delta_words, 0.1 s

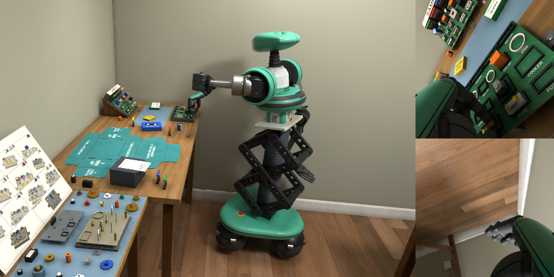R 776 1095 1921, 61 1 -79, 52 75 41, 96, tips 15 -12 123, 21 106 124, 4 106 125, -13 107 122, -28 104 102. L -45 704 1979, -5 94 -35, 100 4 -4, 2, tips 15 -34 124, 16 -60 125, 7 -44 66, -10 -42 59, -22 -41 54. Base. Camera 1546, 3 41 91, 100 -7 0

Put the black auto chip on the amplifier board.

Rt500500500i500500500m500500500r500500500l500500500 L right 0 cw 1 close 2t500496499i500504499m500500500r500500500l500500500 B500500500
